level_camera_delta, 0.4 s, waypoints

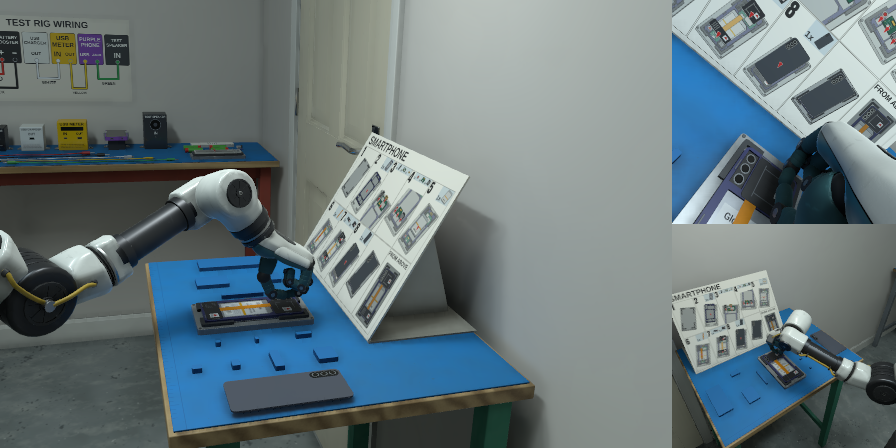R -64 452 1051, 0 100 0, 93 0 36, 0, tips 17 40 106, 20 50 107, 7 45 63, -10 43 56, -22 42 51. Base. Camera 480, 1 28 96, 100 -4 0

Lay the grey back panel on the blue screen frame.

R500489500t500501499i500499499m500499503r500499502l501499503 B500500500
